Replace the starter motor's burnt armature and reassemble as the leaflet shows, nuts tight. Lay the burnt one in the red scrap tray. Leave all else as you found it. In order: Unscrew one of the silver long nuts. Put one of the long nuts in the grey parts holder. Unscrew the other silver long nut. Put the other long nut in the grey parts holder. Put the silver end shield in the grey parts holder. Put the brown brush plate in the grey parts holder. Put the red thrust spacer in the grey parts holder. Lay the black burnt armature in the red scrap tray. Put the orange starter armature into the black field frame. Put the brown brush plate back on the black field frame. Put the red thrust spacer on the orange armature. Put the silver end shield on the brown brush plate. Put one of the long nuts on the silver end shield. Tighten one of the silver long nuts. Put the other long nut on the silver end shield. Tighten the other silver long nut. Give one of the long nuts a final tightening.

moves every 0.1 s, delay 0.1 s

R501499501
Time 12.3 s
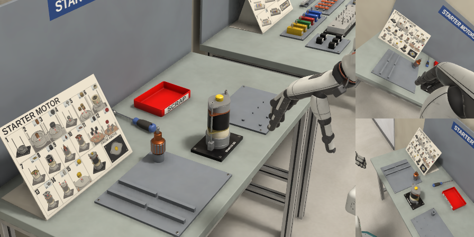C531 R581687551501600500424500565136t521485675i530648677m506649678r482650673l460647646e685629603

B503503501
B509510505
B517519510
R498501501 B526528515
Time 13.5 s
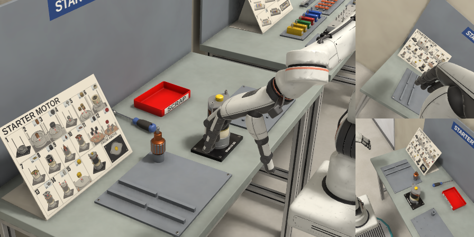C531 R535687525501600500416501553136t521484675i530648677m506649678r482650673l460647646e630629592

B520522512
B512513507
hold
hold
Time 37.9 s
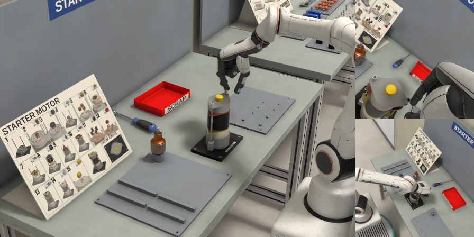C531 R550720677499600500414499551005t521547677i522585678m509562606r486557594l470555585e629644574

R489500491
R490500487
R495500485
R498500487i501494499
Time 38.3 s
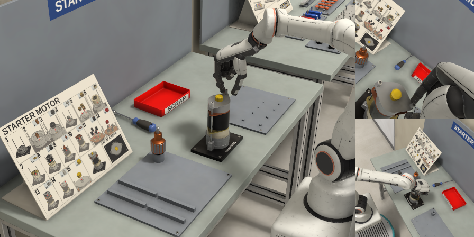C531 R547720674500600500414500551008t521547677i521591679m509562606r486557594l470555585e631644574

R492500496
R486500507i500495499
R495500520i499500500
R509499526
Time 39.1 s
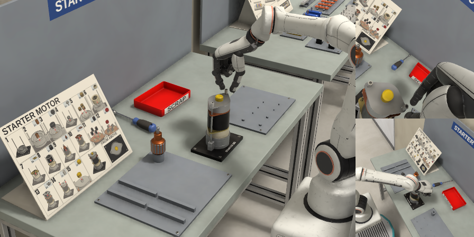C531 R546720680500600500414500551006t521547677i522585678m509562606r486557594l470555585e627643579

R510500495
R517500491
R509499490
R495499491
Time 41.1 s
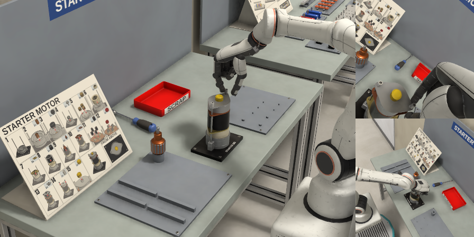C531 R546720673500600500414500551008t521547677i522590679m509562606r486557594l470555585e631645573

R492500497i500494499
R486500508
R495500519i500499500
R511499524i500501500
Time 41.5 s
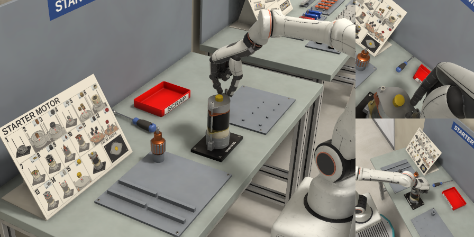C531 R543720675501600500414501551005t521547677i522584678m509562606r486557594l470555585e629644577

R520499513
R521500498
R509499491
R494499491
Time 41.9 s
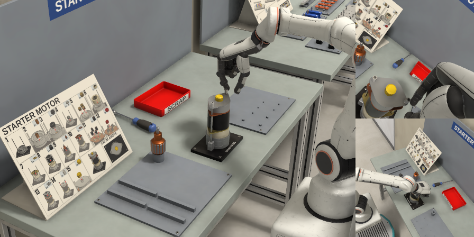C531 R550720677499600500414499551005t521547677i522585678m509562606r486557594l470555585e629644575

R489500490
R491500487i500501500
R496500485i500497500
R498500487i501494499
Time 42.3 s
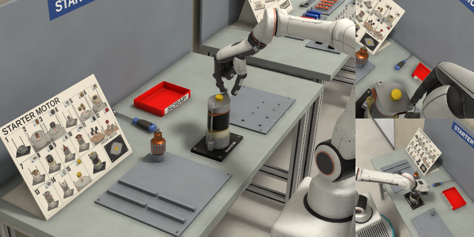C531 R547720673500600500414500551008t521547677i521591679m509562606r486557594l470555585e631645573

R491500496
R486500508i500495499
R496500520i499500500
R511500525i500501500
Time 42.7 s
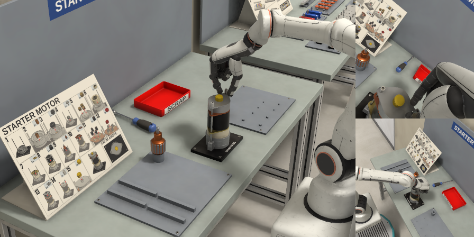C531 R543720675501600500414501551005t521547677i522584678m509562606r486557594l470555585e629644577

R520500513
R520500497i500501500
R508498490
R495499490
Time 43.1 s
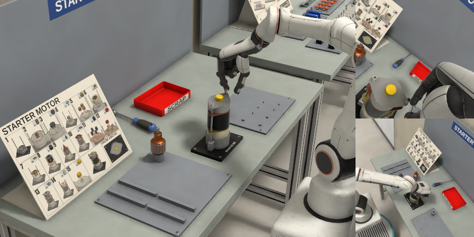C531 R550720677499600500414499551005t521547677i522585678m509562606r486557594l470555585e629644575

R490500490
R491500488
R495500485
R498500487i501494499
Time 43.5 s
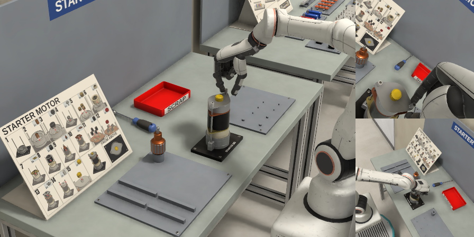C531 R546720673500600500414500551008t521547677i522590679m509562606r486557594l470555585e631645573

R492500496
R486500508i500495499
R495500520i500500499
R511500524i499501500
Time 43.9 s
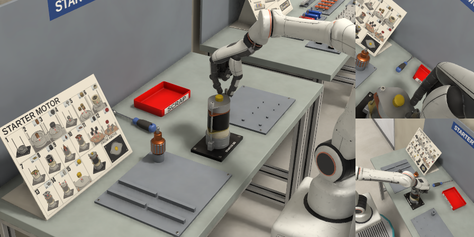C531 R543720676501600500414501551005t521547677i522584678m509562606r486557594l470555585e629644577

R520499513
R521499498i500502501
R509499490i500501500
R495500490
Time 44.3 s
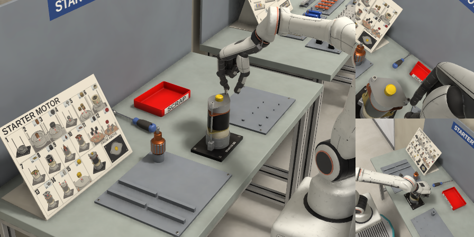C531 R550720677499600500414499551006t521547677i522586678m509562606r486557594l470555585e629644574

R489500491
R490500488
R495500485
R499500486i501495499
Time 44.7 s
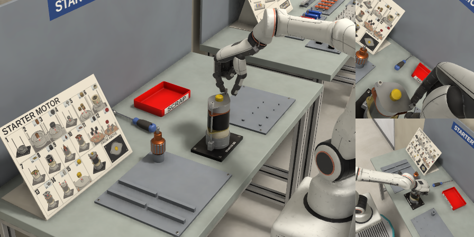C531 R546720674500600500414500551008t521547677i522590679m509562606r486557594l470555585e631644574

R492500496i500494499
R485500508
R495500520i499500500
R509499525i500501500
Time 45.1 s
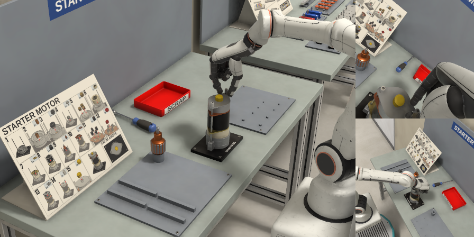C531 R543721676501600500414501551005t521547677i522585678m509562606r486557594l470555585e629644577

R511499517
Ri500501500
hold
R500500500
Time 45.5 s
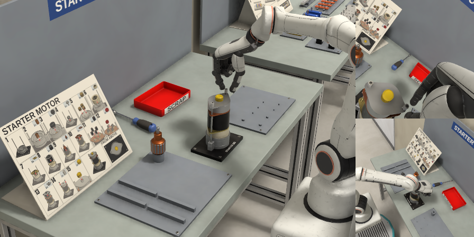C531 R546720680500600500414500551005t521547677i522585678m509562606r486557594l470555585e627643579

R500500499
R498499493
R496498487500502500500
R497498490500510500500
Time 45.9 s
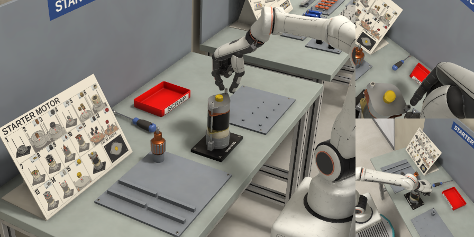C531 R545720677500600500415500552005t521547677i522585678m509562606r486557594l470555585e629644577

R500499496500519500500
R501499499500523500500t501503499i500499500
R500499499500524500500t500506499i500496500
R499499500501524500500t500506500
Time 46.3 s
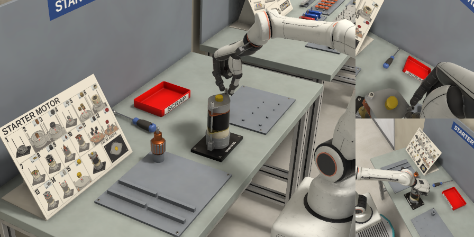C531 R545720676500600499436501577002t521550676i522584678m509562606r486557594l470555585e633645574

R500499500501523500500i500496500
R500499500501518499500t500503500i500495500
R500499500501507499500t500502499i500498499m500500499
R500499501500498499500t501506498i501494498m500500497r500500498l501500498
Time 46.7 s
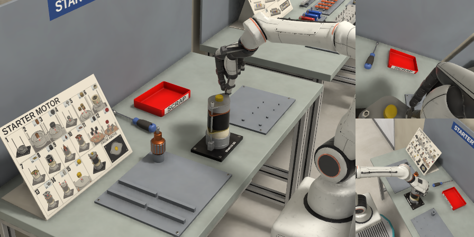C531 R545720676500600500457500590000t521552677i523581679m509562606r486557594l470555585e635645575

R501499501500495500500t502511496i502490496m500499495r500500496l501501496
R501500500500490500500t502512496i502489496m500500495r500500496
R501500500500483499500t502512496m500500495r500500496l501501496
R501499500500478500500m500500496r500500496l501501496
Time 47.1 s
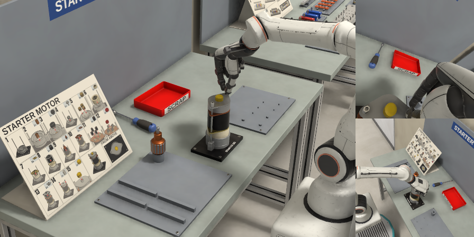C531 R545720676501600500443500582000t521554676i523580678m509562600r486557590l470556581e635645574

R501499500499477500500t501511497m500500496r500500496
R501499501499477500500m500500496r500501496l500501497
R500500501499476501500m500500496r500501496l500501497
R500499501500476501500m500500496r500501496l500501497
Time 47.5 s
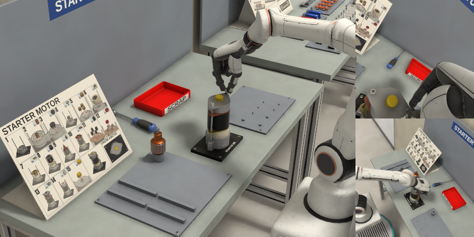C531 R545719676501600500417501556000t521554676i523580678m509563595r486558585l470558576e630644576

R500497501500483501500m500500496r499501496l500501497
R501495500499493501500t502512496m500500496l500501497
R501492500
R500489500m500501497r500502499
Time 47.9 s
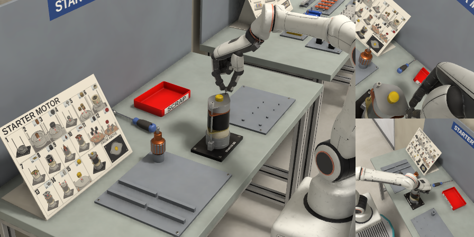C531 R545717676500600500410500543000t521554676i523580678m509563591r486558581l469559573e628644578

R500492500
hold
Rr499502499
hold
R501499499
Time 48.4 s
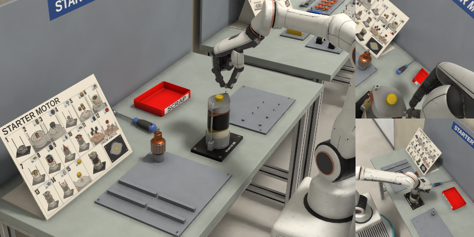C531 R545715676500600500410500543000t521554676i523580678m509564589r485561580l469559572e628644578

R498494496
R494487490
R488488479
R481494467500501500500
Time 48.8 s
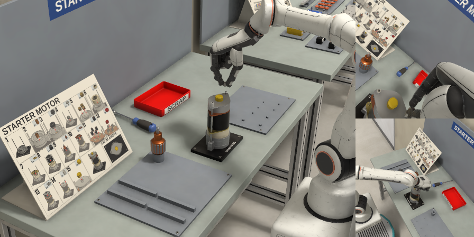C531 R542712672500600500410500543000t521554676i523580678m509564589r485561580l469559572e630644576

R476498459500502500500
R474499456
R474500456500501500500
R474499456499502501500
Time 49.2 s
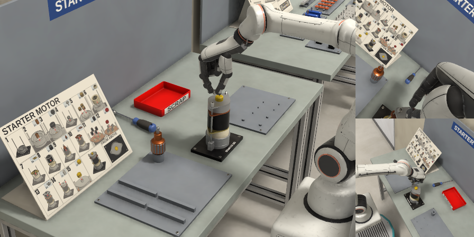C531 R531711653501600501411501545000t521554676i523580678m509564589r485561580l469559572e639646574

R474500456499502501500
R474501456
R474507457499501501500
R475514459499502501500
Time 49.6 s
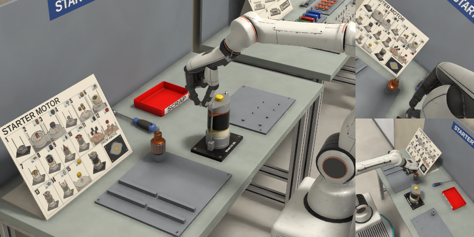C531 R519713633501600501412500548000t521554676i523580678m509564589r485561580l469559572e644646579

R479525465499502501500
R484536472
R490544483499501501500
R496549491
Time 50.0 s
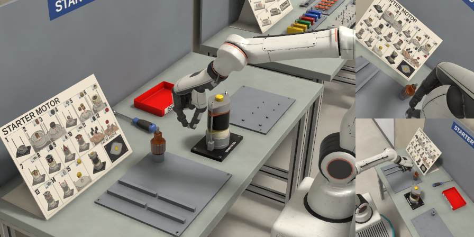C531 R511727621501600501414500550000t521554676i523580678m509564589r485561580l469559572e641645585

R499551497499501501500
R501551500
R502550501
R502547502
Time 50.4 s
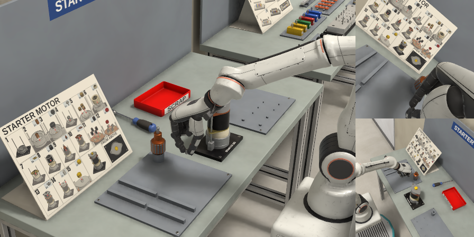C531 R511750620501600500414501551000t521554676i523580678m509564589r485561580l469559572e633643586

R501539502
R501529501
R502517501
hold
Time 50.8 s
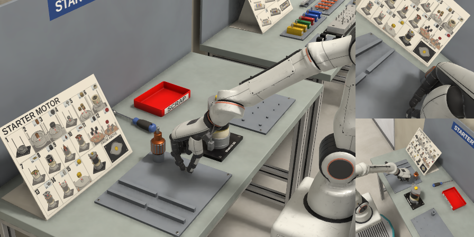C531 R511763620501600500414501551000t521554676i523580678m509564589r485561580l469559572e627643588

hold
hold
hold
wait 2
R501499502
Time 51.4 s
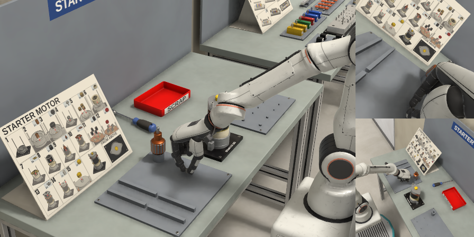C531 R511763620500600500414500551000t521554676i523580678m509564589r485561580l469559572e626643588

Rt503511497
hold
hold
hold
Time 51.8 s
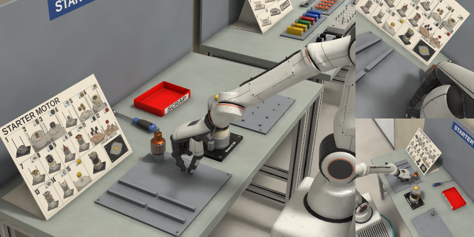C531 R511763620500600500414500551000t522554676i523580678m509564589r485561580l469559572e626643588

R501501500
R501503500
R500504500
R500504500
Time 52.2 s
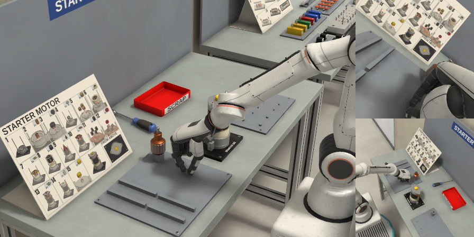C531 R511764620500600500414500551000t522554676i523580678m509564589r485561580l469559572e625643588

R501504501
R501503501
R501499500
hold
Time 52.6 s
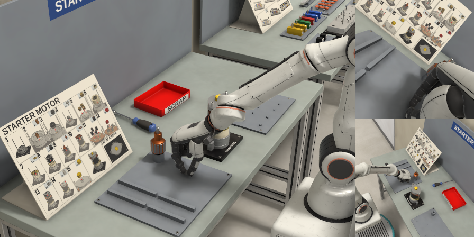C531 R511765620500600500414500551000t522554676i523580678m509564589r485561580l469559572e625643588

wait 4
Rt501508498i501493498
Rt500502499i500498499
Rt500499500i500501500
Rt500499500i500501500
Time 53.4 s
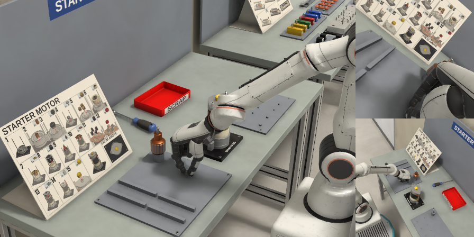C531 R511765620500600500414500551000t522553676i523581678m509564589r485561580l469559572e625643588

Rt501498500i500502500
Rt501498500i500502500
Rt500494500i499505500m500500503r500499502l500499502
Rm500499507r501496505l500498505
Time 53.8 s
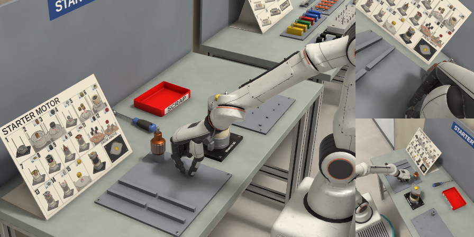C531 R511765620500600500414500551001t523551677i523583678m509564589r485561580l469559572e625643588

Rt499496500i499503500m500496508r500497509l501496506
Rm500499509r500500506l501498507
Rr500500504
Rm499501506r500500503l500501504
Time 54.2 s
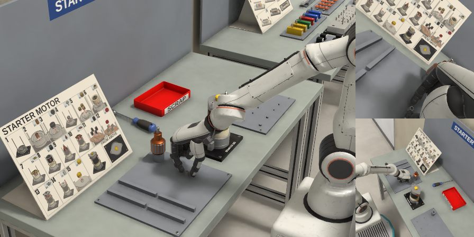C531 R511765620500600500414500551007t522546677i522587678m509561599r486558588l469556580e625643588

R501497501i500501500m499500506r500499506l501500504
R501488501t500504499i500497499m500500503r500499504l501499503
R500477501t500501500i500499500m500500502r500499503l501499502
R500465500t500504499i500497499r500499500l501500500
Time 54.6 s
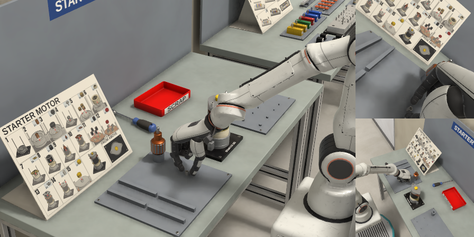C531 R511761621500600500414500551005t522548676i522586677m509562604r486557593l470555584e628643588

R501456500t501507498i501494498m500500496r500501496l501501497
R501451500t501511497i501490497m500500495r500500496
R501450501r500500496l501500496
R501449502m500500495r500500496l501501496
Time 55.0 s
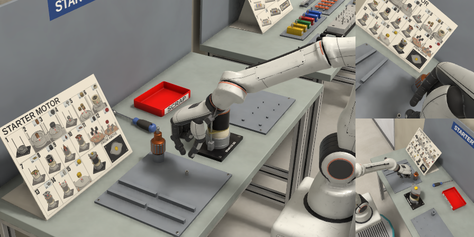C531 R511742620500600501414499551000t523556674i523579675m509562600r486557590l470556582e638644585

R502449504t499489503i499509503m500500503r500500503l500500503
R505451510m500500503r500500503l500499504
R510455518m500502505l500499505
R516463528i499503501m500500503r500500503
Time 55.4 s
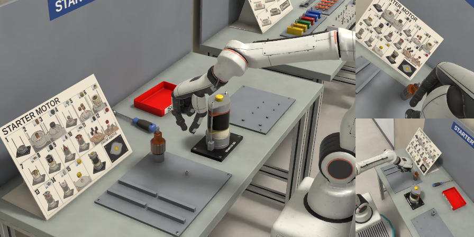C531 R513720623499600501414499551004t522548676i523585678m509562602r486557592l470556583e643646583

R521473537
R523486542m500499502
R525494544
R526498545
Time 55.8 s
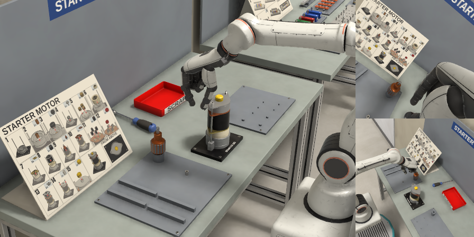C531 R522711639500600500414500551006t522546677i522587678m509562605r486557594l470556585e643646576

R525502543
R522512538
R517521528
R509524515501501499500
